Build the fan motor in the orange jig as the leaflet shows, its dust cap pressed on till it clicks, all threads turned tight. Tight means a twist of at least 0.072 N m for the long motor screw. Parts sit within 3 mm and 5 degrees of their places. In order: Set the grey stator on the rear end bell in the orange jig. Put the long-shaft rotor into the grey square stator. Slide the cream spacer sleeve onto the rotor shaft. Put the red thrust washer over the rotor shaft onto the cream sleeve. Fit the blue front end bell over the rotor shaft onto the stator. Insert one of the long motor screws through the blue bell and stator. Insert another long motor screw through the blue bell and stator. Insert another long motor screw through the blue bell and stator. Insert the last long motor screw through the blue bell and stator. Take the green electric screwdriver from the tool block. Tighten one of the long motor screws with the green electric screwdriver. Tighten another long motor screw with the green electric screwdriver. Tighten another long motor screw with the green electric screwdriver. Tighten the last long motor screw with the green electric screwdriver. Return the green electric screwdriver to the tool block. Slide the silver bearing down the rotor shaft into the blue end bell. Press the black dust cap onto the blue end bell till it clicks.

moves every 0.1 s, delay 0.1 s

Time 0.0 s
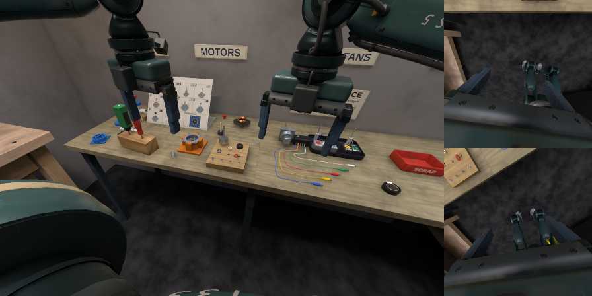C537 R534549318500600501588500452110e587512267 L462546332499600500588501452110e397498294 E528537

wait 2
L497501501500499499500
L493501502500498498500
L489503502500497497500
L486504503501496497500e486516495
L484507504500495496500e484520494
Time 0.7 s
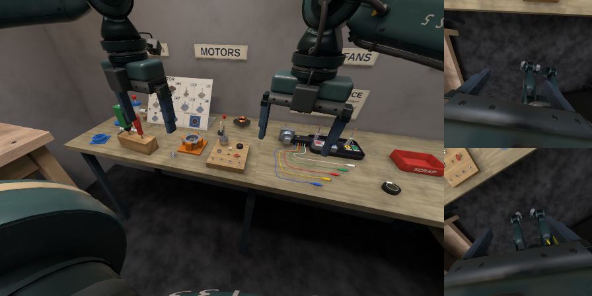C537 R534549318500600501588500452110e587512267 L458547333503600501590498456110e392503293 E528537

L483509504500495494500e482526495
L484512504499496493500
L488516503499497493500
L493519503499498494500
L499520503499500494500
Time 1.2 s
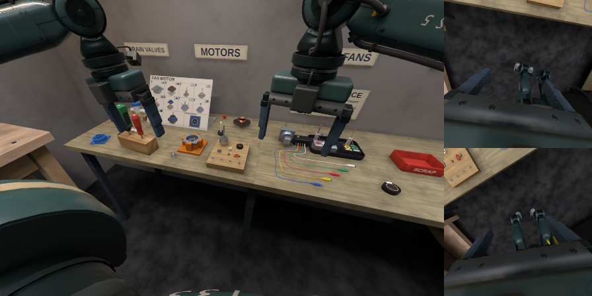C537 R534550318500600501588500452110e587512267 L451553334514599500591487462110e385517292 E528537

L506520502498502493500e497543513
L513519502499505494500e503544520
L520518502500507495500e509540523
L525516501501508496500e513535526
L528512501501509497500e518531528
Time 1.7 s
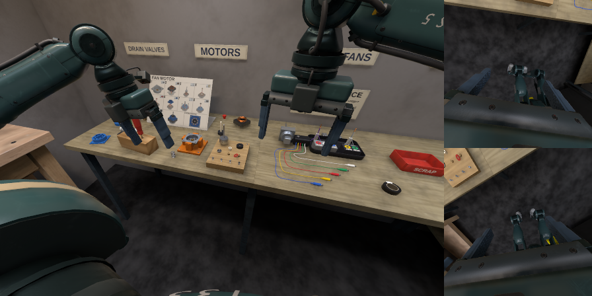C537 R534549318500600501588500452110e587512267 L457563335525597497587477456110e384538300 E528537

L531508500503510499500e522522529
L532504499504510500500e524514528
L530501498504510500500e525512526
L527500498505509501500e524507523
L524499498505508501500e521502519
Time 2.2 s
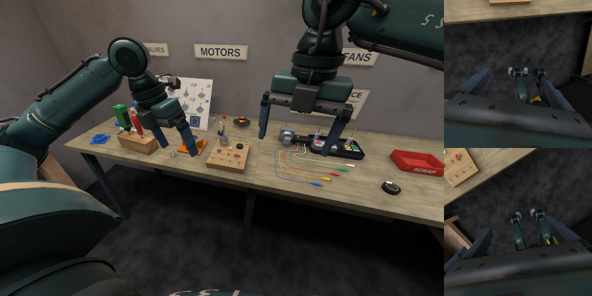C537 R534549318500600501588500452110e586512267 L473566335526597497577478440110e396550314 E528537

L520498498504507501500e517499515
L515498498503505501500e513499511
L509499499503503501500
L504499500
L501500500
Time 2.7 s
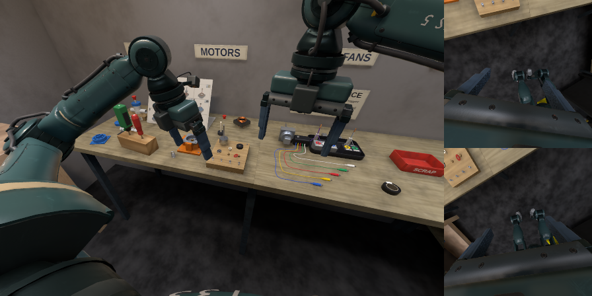C537 R534550318500600501588500452110e587512267 L481566334523597502571484431110e405550322 E528537

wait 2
B501501501
B505504506
B512508513
B520514521
B527519529
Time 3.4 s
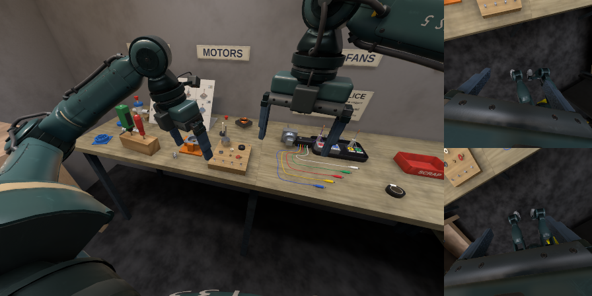C537 R534549318500600501588500452110e587512267 L481566334523597502571484431110e405550322 E528537

B532524536
B537528541
B542531546
B546534551
B549538556
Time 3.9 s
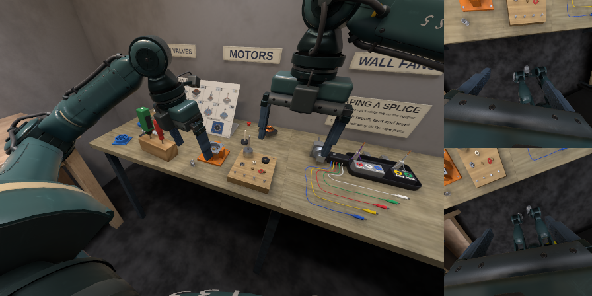C537 R534550318500600501588500452110e587512267 L481566334523597502571484432110e405550322 E528537

B552540558
L499500500 B553541560
B554542561
B554542562
B554541561
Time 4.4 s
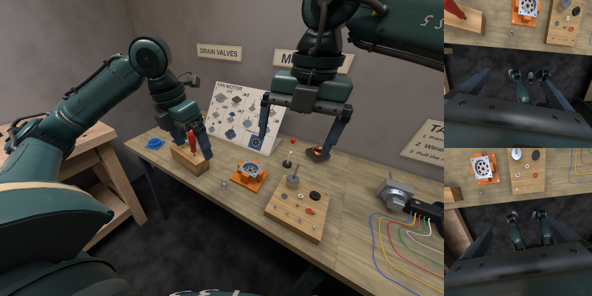C537 R534550318500600500588500452110e586512267 L481566334523597502571484432110e404550322 E528537

B552540558
B549538555
B546535552
B542532548
B537528541
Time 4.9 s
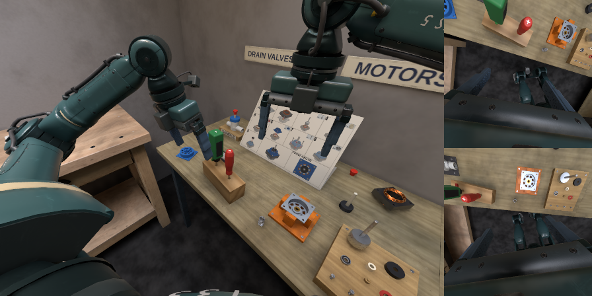C537 R534550318500600500588500452110e586512271 L481566334523597502571484432110e403550322 E528537

B532524535
B526518529
B520514522
B513509514
B506504506
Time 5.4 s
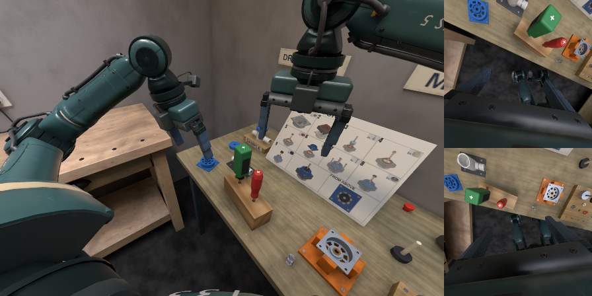C537 R534550318500600500588500452110e586512268 L481566334523597502571484432110e404550322 E528537

hold
hold
E495500
E477501
E448501
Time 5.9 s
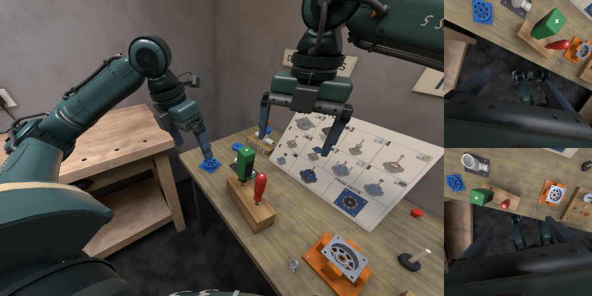C537 R533550318500600501588500453110e586512267 L481566334523597502571484432110e405550321 E528537

E413502
E383502
E362503
E353503
E358503
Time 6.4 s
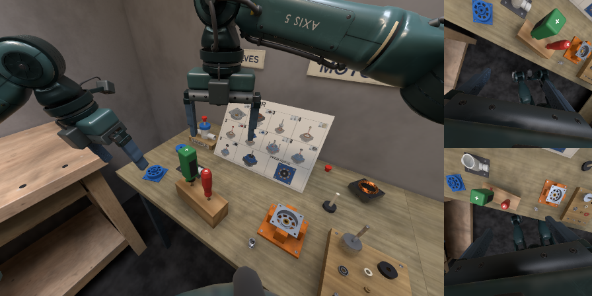C537 R491549325500600501600500495110e561512301 L437566316520597512594484469110e373550272 E503537

E375503
E404502
E440501
hold
hold
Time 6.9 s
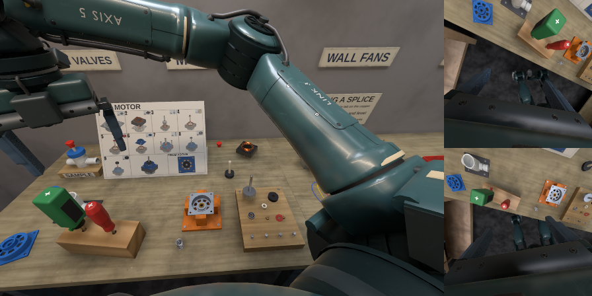C538 R436549302500600500584500554110e507512324 L397565264510597521594484529110e371550191 E467538

hold
hold
hold
hold
R507499510500503500500
R516498521500506500500e521491509
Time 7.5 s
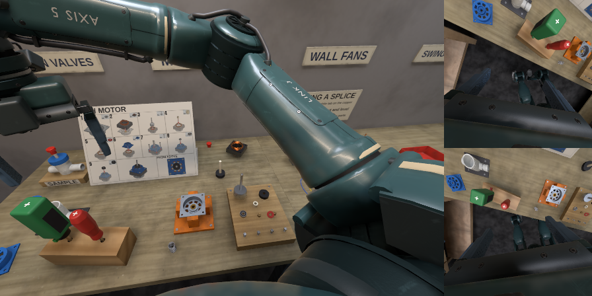C538 R433549300500600500582500557110e503512324 L395565260509597522593484533110e372550186 E465538

R526502533500509500500e533492515
R531506539500510500500e538500519
R534511544500511500500e540510521
R534513545500512500500e540511518
R535515545499512500500e540510515
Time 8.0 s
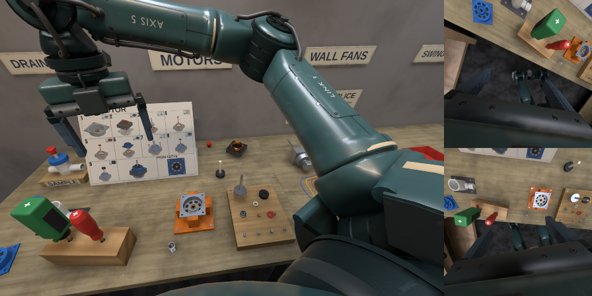C538 R448552319499600501591500542110e519511332 L395565260509597522593484533110e372550186 E465538

R534515545500512500500e538511513
R534516545500512500500
R534517544500512499500
R534518544500512499500
R533518544500512500500
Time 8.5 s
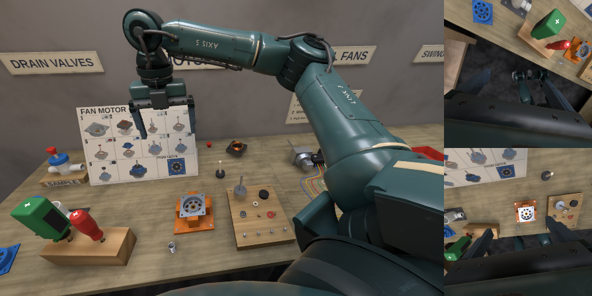C538 R466561342500600500598500521110e539518339 L395566260509597522593484533110e372550186 E465538

R533519544500512500500
R533519544500512500500
R533520543500512500500e524509499
R533522543501512500500
R532522543501512500500
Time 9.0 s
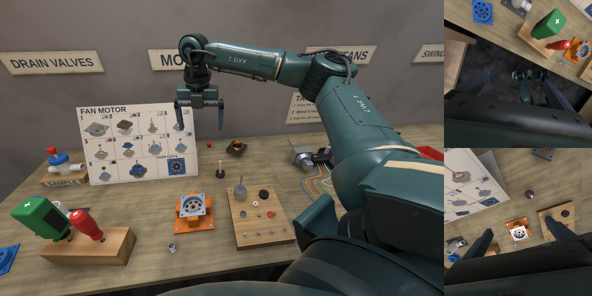C538 R484571365500600500600500499110e554525340 L395565260509597522593484533110e372550186 E465538

R532523543500512500500
R532525542500512500500
R531527541500512500500
R530528541501512500500
R530529540501512499500
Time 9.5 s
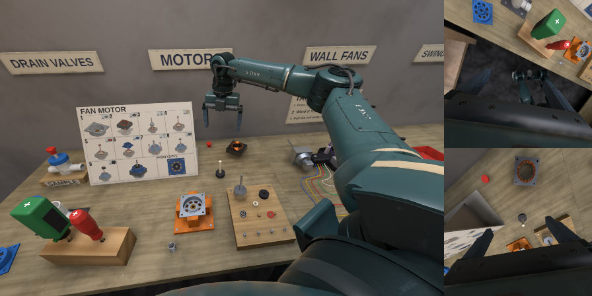C538 R501584387500600499597500478110e560531340 L395565260509597522593484533110e372550186 E465538

R529532539500512500500
R527535537500512500500
R523537531501512500500
R517537524501510500500
R510533516501508500500
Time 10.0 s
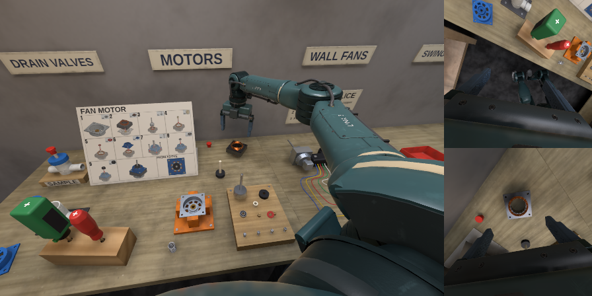C538 R515602406500600500590500457110e555540341 L395565260509597522593484533110e372550186 E465538

R505526508501506500500
R501514503
hold
R499499500500500500500
hold
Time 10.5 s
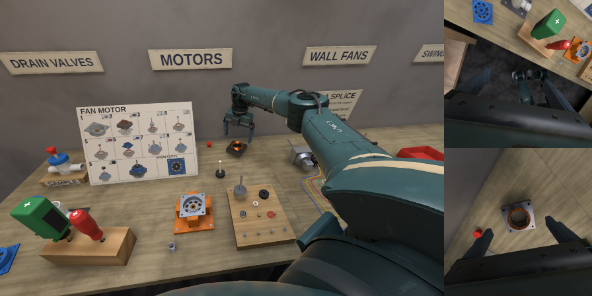C538 R517611409500600500587500451110e551545342 L395565260509597522593484533110e372550186 E465538

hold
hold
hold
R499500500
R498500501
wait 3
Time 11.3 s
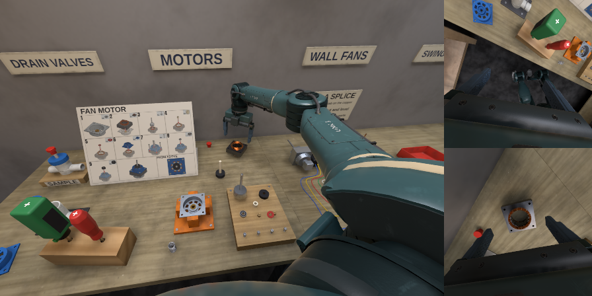C538 R517611409500600500587500451110e550545342 L395565260509597522593484533110e372550186 E465538

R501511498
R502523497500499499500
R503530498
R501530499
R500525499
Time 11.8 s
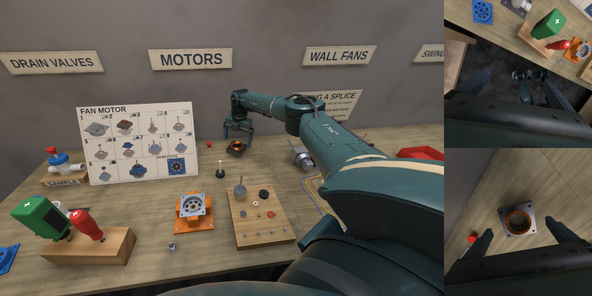C538 R518618408501600500587499452110e549549342 L395565260509597522593484533110e372550186 E465538

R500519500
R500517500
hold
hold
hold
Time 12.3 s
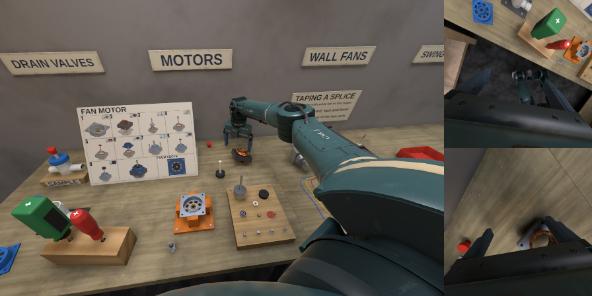C538 R518625408503600499588497452110e545552342 L395565260509597522593484533110e372550186 E465538

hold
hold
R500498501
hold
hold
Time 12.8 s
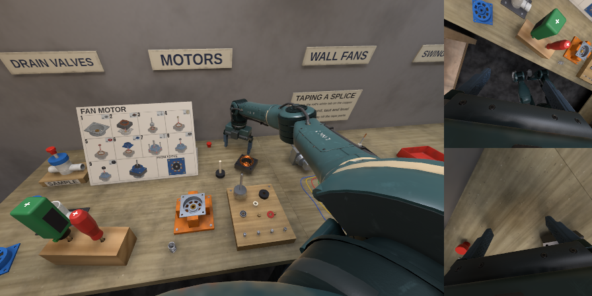C538 R518627408501600500587499452110e547553341 L395565260509597522593484533110e372550186 E465538

hold
R500487500
R501474499
R502468493
R505472485
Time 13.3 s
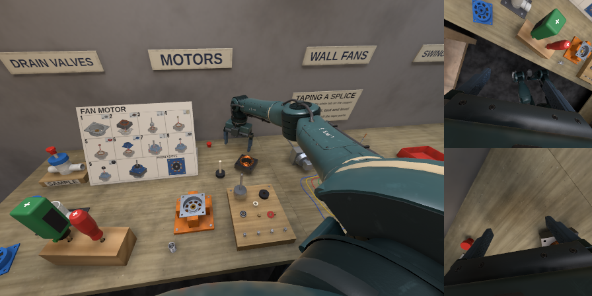C538 R518620408501600500587499452110e552548341 L395565260509597522593484533110e372550186 E465538

R509478472
R512484460
R514491453
R513497454499501500500
R511504463
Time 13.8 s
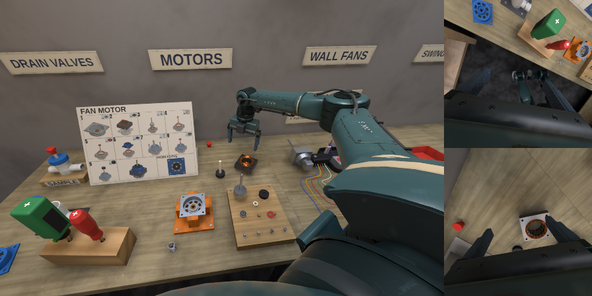C538 R522611393501600501587500451110e572543337 L395565260509597522593484533110e372550186 E465538

R507508474
R504508486
hold
hold
hold
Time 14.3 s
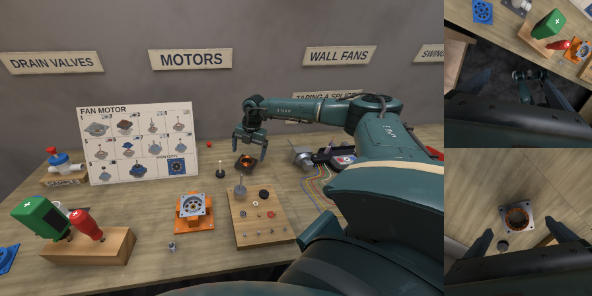C538 R526613381501600500587500451110e581543332 L395565260509597522593484533110e372550186 E465538

hold
hold
R500501500
R500502500
hold
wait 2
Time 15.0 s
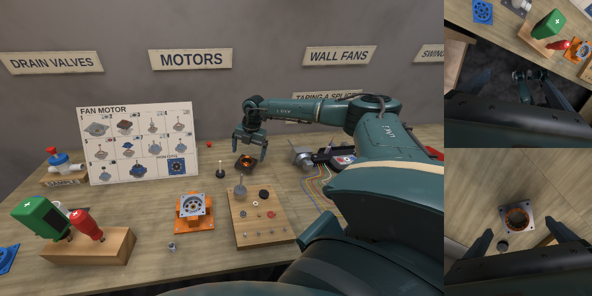C538 R526613381501600500587499451110e581543332 L395565260509597522593484533110e372550186 E465538

R500509500
R500519501
R500525501
R500525501e494505503
R500521501e497503501
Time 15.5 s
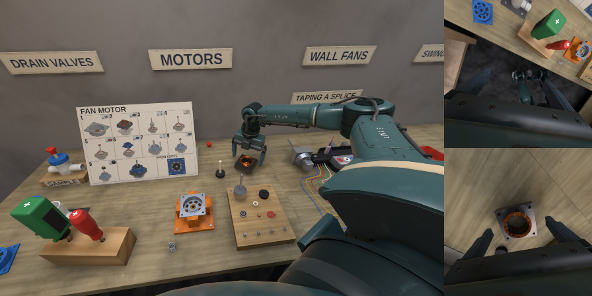C538 R526621381501600500587499451110e580545332 L395565260509597522593484533110e372550186 E465538

R500516500e496502502
R500508500
hold
hold
hold
R500500500501500500460
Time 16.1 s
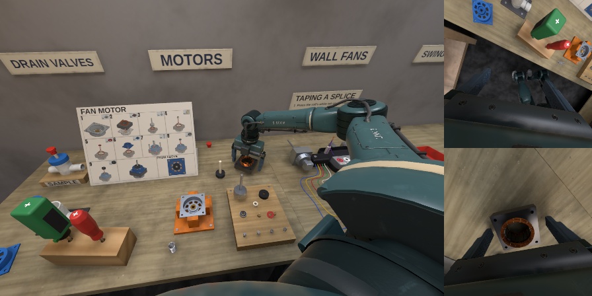C538 R526627381501600500587499451110e578547333 L395566260509597522593484533110e372550186 E465538

R500500500501500500460
R500500500500500500460
R500500500500500500465
hold
hold
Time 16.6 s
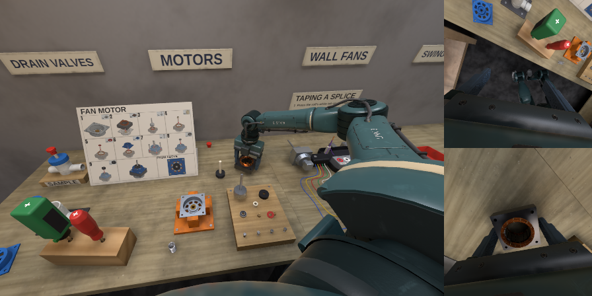C538 R526627381501600501587500451078e579547333 L395566260509597522593484533110e372550186 E465538

R500500500
hold
R500493500
R500482500499498500500
R496466498500495501500
R493451493500492500500
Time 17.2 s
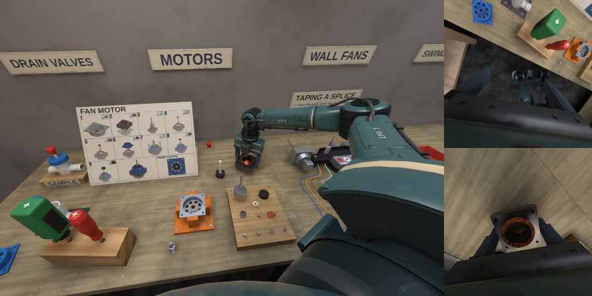C538 R526623381501600500588499453078e579546333 L395565260509597521593484533110e372550186 E465538

R488448488500491500500
R483451482500490500500
R477459475500489500500
R472466469500489500500
R468474465500490500500
